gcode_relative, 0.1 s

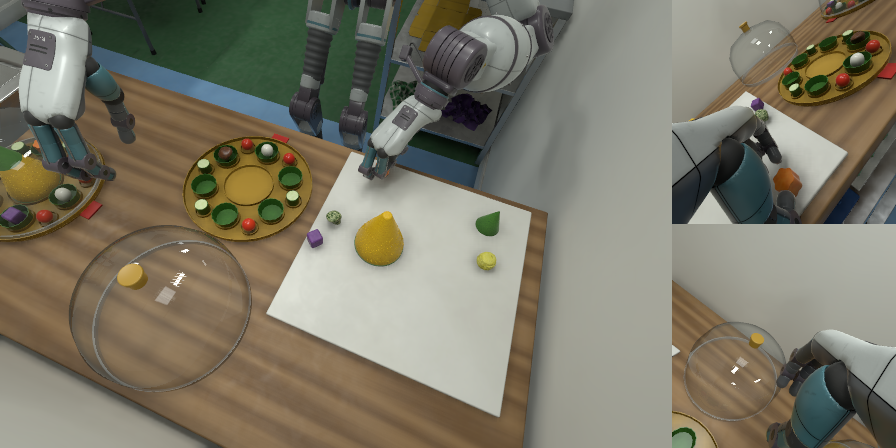R 840 -54 237, 0 0 -100, 100 9 0, 48, tips 21 24 153, 34 92 155, 9 92 154. L 550 305 30, 0 -1 -100, -92 40 0, 24, tips 24 -27 133, 25 -89 135, 8 -54 93. Base. Camera 1049 360 624, -47 -15 -87, -35 94 3

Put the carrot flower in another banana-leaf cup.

T1 G91 G1 X0.0 Y0.0 Z0.0 A0.0 B0.0 C0.0 S48.2
T2 G91 G1 X0.0 Y-0.1 Z-1.0 A0.0 B0.0 C0.0 S19.5
T2 M100 (thumb) 0.1 -1.1 0.0
T2 M100 (index) 0.0 2.3 0.0
